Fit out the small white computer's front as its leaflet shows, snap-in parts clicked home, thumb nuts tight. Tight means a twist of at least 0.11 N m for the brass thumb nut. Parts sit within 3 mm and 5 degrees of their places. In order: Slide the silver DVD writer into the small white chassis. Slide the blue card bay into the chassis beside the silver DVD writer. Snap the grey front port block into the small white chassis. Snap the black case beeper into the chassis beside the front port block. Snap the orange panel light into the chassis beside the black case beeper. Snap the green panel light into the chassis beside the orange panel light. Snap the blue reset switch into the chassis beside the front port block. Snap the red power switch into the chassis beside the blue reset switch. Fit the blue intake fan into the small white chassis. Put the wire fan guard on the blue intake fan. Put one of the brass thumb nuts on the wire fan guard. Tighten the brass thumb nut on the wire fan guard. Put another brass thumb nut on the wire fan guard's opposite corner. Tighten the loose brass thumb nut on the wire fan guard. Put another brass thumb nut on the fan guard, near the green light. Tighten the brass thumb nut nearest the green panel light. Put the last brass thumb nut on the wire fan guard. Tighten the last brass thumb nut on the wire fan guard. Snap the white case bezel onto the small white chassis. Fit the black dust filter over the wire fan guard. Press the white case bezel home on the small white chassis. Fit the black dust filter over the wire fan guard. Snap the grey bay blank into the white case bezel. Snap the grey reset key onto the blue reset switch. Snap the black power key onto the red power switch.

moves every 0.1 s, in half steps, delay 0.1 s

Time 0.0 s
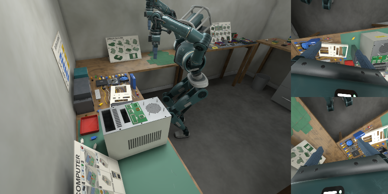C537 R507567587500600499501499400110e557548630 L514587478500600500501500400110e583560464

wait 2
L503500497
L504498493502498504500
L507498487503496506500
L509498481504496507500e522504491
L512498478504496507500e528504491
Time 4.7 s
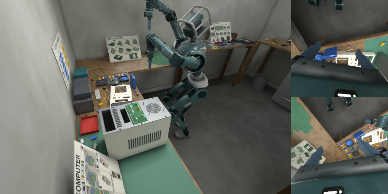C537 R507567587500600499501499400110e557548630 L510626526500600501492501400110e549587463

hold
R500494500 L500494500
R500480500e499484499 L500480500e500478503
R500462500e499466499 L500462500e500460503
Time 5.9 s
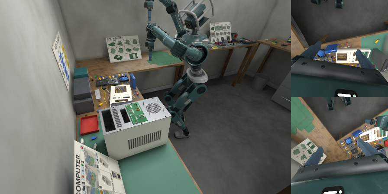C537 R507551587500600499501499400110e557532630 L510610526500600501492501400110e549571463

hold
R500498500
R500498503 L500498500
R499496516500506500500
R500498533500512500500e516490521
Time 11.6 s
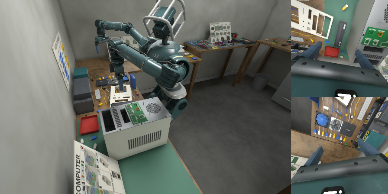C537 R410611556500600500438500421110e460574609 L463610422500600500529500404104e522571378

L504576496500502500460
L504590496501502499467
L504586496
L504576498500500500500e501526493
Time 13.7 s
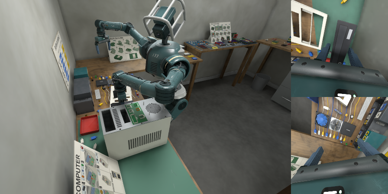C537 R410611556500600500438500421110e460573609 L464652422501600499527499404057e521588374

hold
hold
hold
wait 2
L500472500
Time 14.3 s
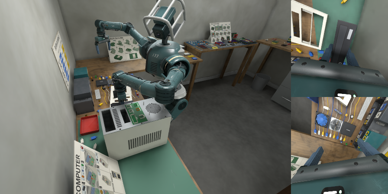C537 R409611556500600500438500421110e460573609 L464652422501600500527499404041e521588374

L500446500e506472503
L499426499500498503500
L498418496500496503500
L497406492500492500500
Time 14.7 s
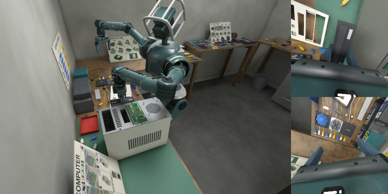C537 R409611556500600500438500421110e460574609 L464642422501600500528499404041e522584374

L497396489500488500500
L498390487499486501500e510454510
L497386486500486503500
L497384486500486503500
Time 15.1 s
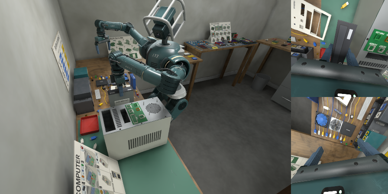C537 R409611556500600500438500421110e460574609 L463621419501600499536499407041e523577375

L497386486500486500500
L498386485500486500500e499452521
L497388483499484501500e509436528
L495398473499474501500e521426533
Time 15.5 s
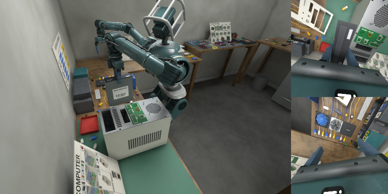C537 R409611556500600500438500421110e460573609 L463597416502600500545499411041e523568379

L493414461499460501500e525430535
L490446441499444501500e525450526
L488476428499434501500e522470515
L486494424500430500500e511488505
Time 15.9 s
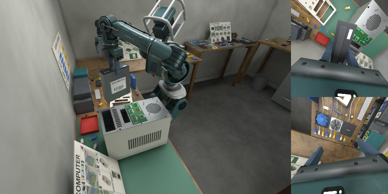C537 R409611556500600500438500421110e460573609 L461583406501600500571499430041e528554385

L486496424500428500500e504498501
L486498424499428501500e497502500
L488500425499428501500e493502502
L488500425500428500500e489502503
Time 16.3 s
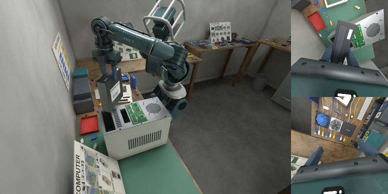C537 R409611556500600500438500421110e460573609 L458583390501600500597499475041e529553386

L486502427500430500500e483502503
L488504434500432500500
L490508444500438500500
L493518461500460500500
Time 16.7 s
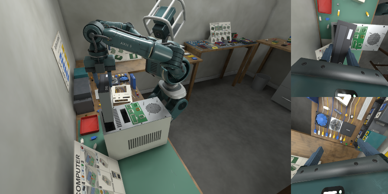C537 R409611556500600500438500421110e460573609 L455585375501600501597499525041e526554386

L495526479497484500500
L500520492
hold
L501496501
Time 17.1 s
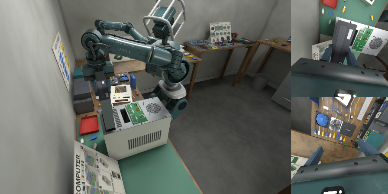C537 R409611556500600500438500421110e460573609 L454589371501600500593499537041e525556385

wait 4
L502494504
hold
hold
hold
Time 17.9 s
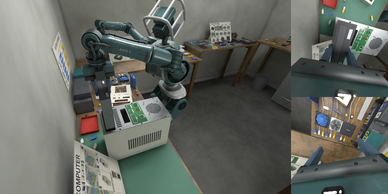C537 R409611556500600500438500421110e460573609 L454589371501600500593499536041e525556385

L499506499
L499516499
L499522499
L500518500
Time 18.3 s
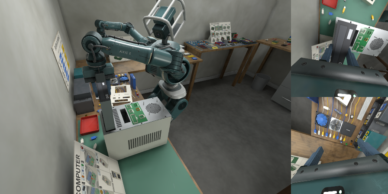C537 R409611556500600500438500421110e460573609 L454592371501600500593499536041e525557384

L499508501
L500500503
L501496501
hold
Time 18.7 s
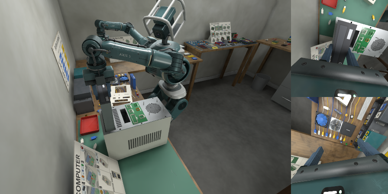C537 R409611556500600500438500421110e460573609 L454594371501600500593499536041e526558383

hold
hold
L500528500
L500562500
L500584500
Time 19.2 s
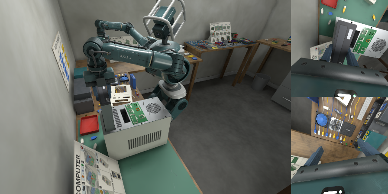C537 R409611556500600500438500421110e460573609 L454598371501600500593500536041e526559382

L500584500e512528481
L501584501e509532481
L501580501e505540480
L500562500
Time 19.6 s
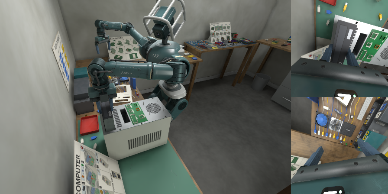C537 R409611556500600500438500421110e460573609 L454617371501600500593500536041e529566378

L500542500
L500528500
L501524501
L501526501
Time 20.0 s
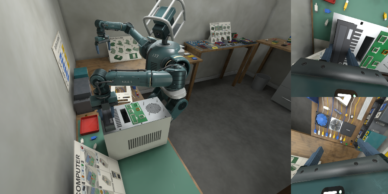C537 R410611556500600500438500421110e460573609 L454625371500600500593499536041e529571375

L500536500
L500536500
L501532501
L501516501
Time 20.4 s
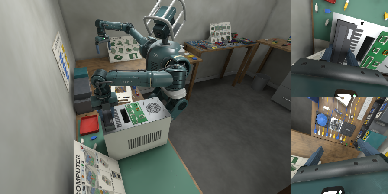C537 R410611556500600500438500421110e460573609 L454626371500600500593500536041e529572375

L501500501
L501492501
L500488503
hold
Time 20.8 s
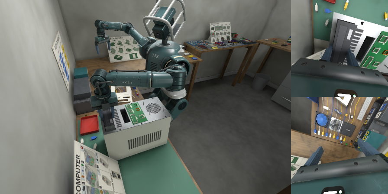C537 R409611556500600500438500421110e460574609 L454626371500600500593500536041e530572375

hold
hold
L501494501500500500500
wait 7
L501496501500500500510
L501498501500500500508
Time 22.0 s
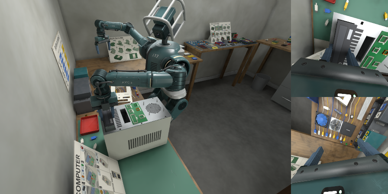C537 R409611556500600500438500421110e460574609 L454626371500600500593500536041e530572375

hold
hold
hold
hold
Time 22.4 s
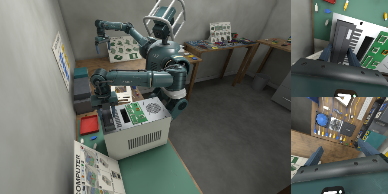C537 R409611556500600500438500421110e460574609 L454625371500600500593500536049e530572375

L500502500
hold
hold
L499502499
L499502499501500499500
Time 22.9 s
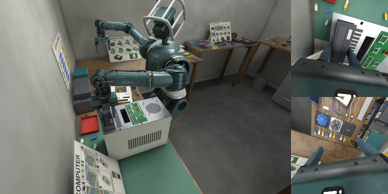C537 R409611556500600500438500421110e460574609 L454626371500600500593500536049e530572375

hold
hold
L500494500
L500472500
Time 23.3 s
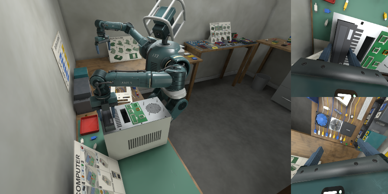C537 R409611556500600500438500421110e460574609 L454626371501600500593499536049e529572375

L499448501
L500434503
L501436501
L500454500
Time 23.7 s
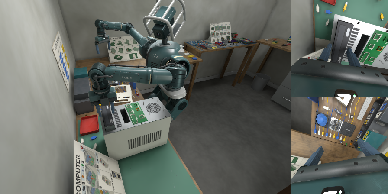C537 R410611556500600500438500421110e460574609 L454617371501600500593499536049e529570376

L500476500
L500492500
hold
hold
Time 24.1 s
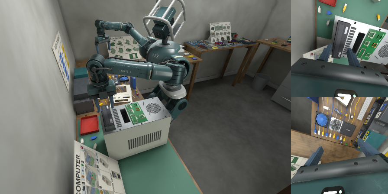C537 R409611556500600500438500421110e460574609 L454611371501600500593499536049e528568377

hold
L500500500 B499497500
B498491500
B496485500
B495479500
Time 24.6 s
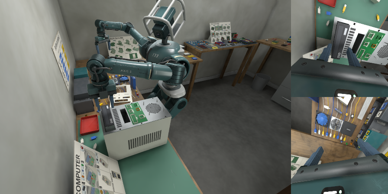C537 R409611558500600500438500421110e459574610 L454611373501600501593499536049e528567379

B493474499
B492469499
B491466500
B491464500
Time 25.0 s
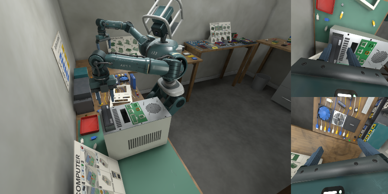C537 R408611570500600500438500421110e458573621 L452611385501600500593499536049e526567389

B491463500
B491464499
B491465500
B491467500
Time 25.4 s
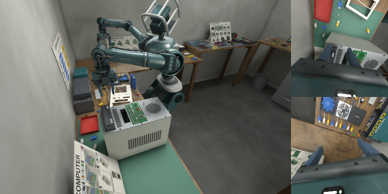C537 R406611586500600500438500421110e456574636 L450611401501600500593499536049e524567405

B492471500
B494476499
B495481499
B497487500
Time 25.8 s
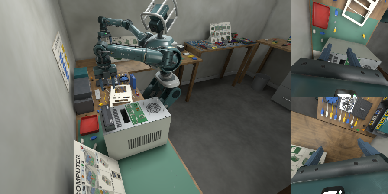C537 R404611598500600500438500421110e455574649 L448611413501600500593499536049e522567417

B498493500
hold
hold
hold
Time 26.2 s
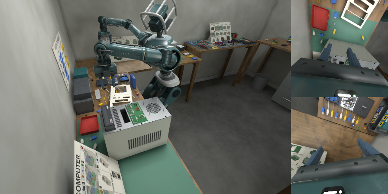C537 R404611600500600500438500422110e454574653 L448611415501600500593499536049e522567421

hold
L500498503500502500492
L503490514500510500500
L507486531500522500500
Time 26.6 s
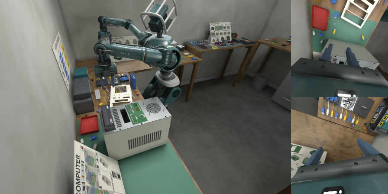C537 R404611600500600500438500422110e454574653 L448610415501600500594499535041e522567421

L510502559500544500500
L517524584500562500500
L519538597500572500500
L520540601500574500500e507506496
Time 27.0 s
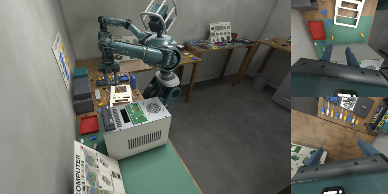C537 R404611600500600500438500422110e454574653 L451612429501600500600499501041e524568420

L519540603501574499500e499502499
L520538601501574499500e490502502
L520540601501574499500e483504503
L520540601501574499500e475504507
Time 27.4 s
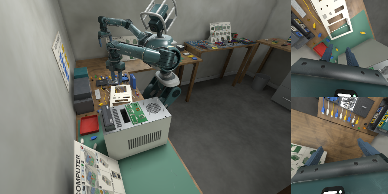C537 R404611600500600500438500422110e454573653 L455620450501600499587499450041e524569420

L519538603503574500500e466502510
L518538601501574501500e461500513
L519538600500574500500e453500519
L520540601500574500500e444500525
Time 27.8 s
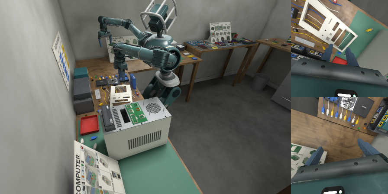C537 R404611600500600500438500422110e454573653 L459628471500600499549499413041e517569422

L520540601501574499500e439502530
L519538600501574499500e433502536
L519538600501574499500e428504545
L519538603501574499500
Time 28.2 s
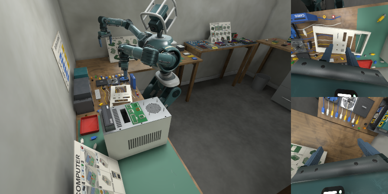C537 R404611600500600500438500422110e454574653 L464637492501600499497499400041e505569428

L520540601500574500500
L518540601501574501500
L519538600503574500500
L519538600501572499500e431518583
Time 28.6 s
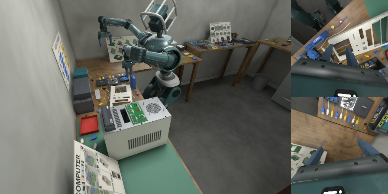C537 R404611600500600500438500422110e454574653 L468645513500600499446499416041e488572441

L519538600500572500500e435518593
L517538596500570500500e444522590
L515530577501558501500
L510522556503542500500
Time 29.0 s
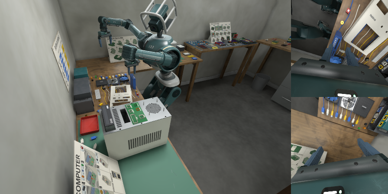C537 R404611600500600500438500422110e454573653 L472653533500600499412500453041e475576459

L505510530501522499500
L503504511
hold
L500500500
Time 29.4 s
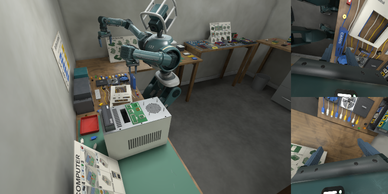C537 R404611600500600500438500422110e454573653 L473655539501600499406500466041e471579467

hold
hold
L499498499
hold
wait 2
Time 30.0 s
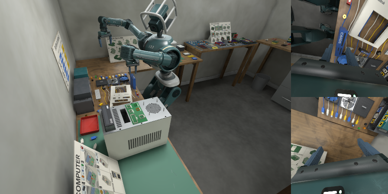C537 R404611600500600500438500422110e454573653 L473654539501600500406501466041e471579466

L497524497
L494548495501500501500
L496558496
L497548497
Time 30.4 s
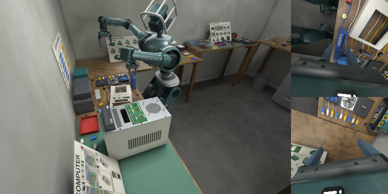C537 R404611600500600500438500422110e454573653 L472661538500600500406500466041e470581466

L500528500
hold
hold
L500500500500500500473
hold
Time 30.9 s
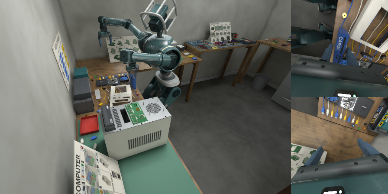C537 R404611600500600500438500422110e454573653 L472666538500600500406500466041e469585467

hold
hold
hold
hold
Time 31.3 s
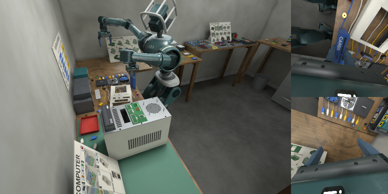C537 R404611600500600500438500422110e454573653 L472666538500600500406500466025e469585467

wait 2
L500472500
L500444494
L499420480e523450472
L502412463
